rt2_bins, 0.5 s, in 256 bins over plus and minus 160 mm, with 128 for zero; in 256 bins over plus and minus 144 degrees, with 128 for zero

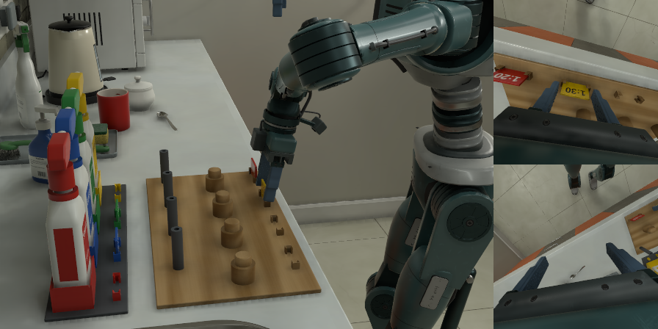R 371 -190 317, 0 0 -100, 0 100 0, 110. L 359 209 37, 19 6 -98, -31 95 0, 62. Base. Camera 239 1368 569, 12 -92 -38, -99 -13 0

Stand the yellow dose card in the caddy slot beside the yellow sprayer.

0 128 128 128 128 128 128 0 128 128 128 128 128 128 216 128 128 128
